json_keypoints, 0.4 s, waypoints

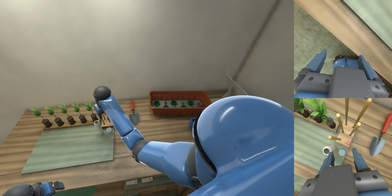R 645 -164 192, 33 1 -94, 5 -100 0, 55. L 466 219 77, 26 0 -97, 0 -100 0, 94. Base. Camera 95 -52 793, 57 -46 -68, -62 -78 0
{"right": {"points": [606.2, -165.9, 305.5, 643.6, -126.4, 192.1, 647.3, -201.8, 192.2]}, "left": {"points": [434.7, 218.8, 193.2, 465.7, 162.1, 77.1, 465.9, 276.1, 77.4]}, "base": [0.0, 0.0, 0.000]}

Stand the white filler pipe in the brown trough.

{"right": {"points": [611.8, -110.1, 304.0, 635.6, -67.4, 188.1, 648.7, -141.7, 188.0]}, "left": {"points": [434.8, 218.9, 193.2, 465.8, 162.1, 77.1, 466.0, 276.0, 77.3]}, "base": [0.0, -0.1, 0.000]}
